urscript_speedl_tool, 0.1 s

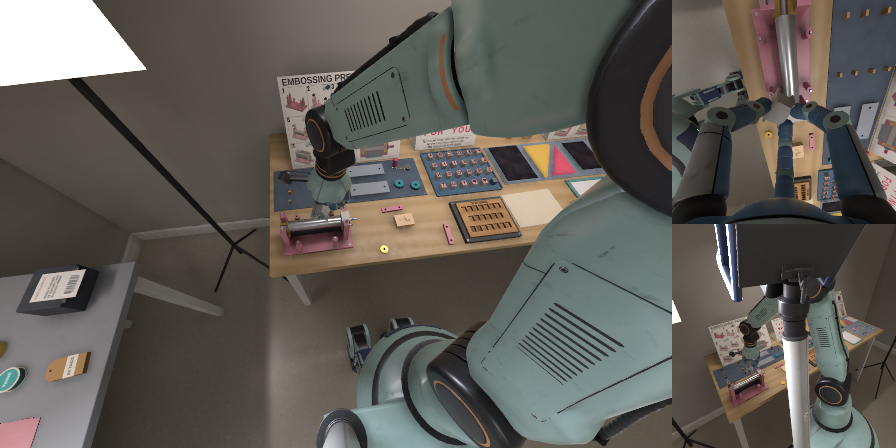R -26 496 317, -10 99 6, 48 0 88, 20, tips 0 -24 148, 12 9 147, -12 9 147. Base. Camera 694, 0 88 48, 100 0 0

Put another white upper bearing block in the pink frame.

speedl(in_tool([0.167, -0.149, -0.015, 0.05, 0.08, 1.93]), a=5)
rq_move(245)
set_thumb([0.000, 0.000, 0.000])
set_index([0.000, 0.000, 0.000])
set_middle([0.000, 0.000, 0.000])
set_base([0.000, 0.000, 0.00])
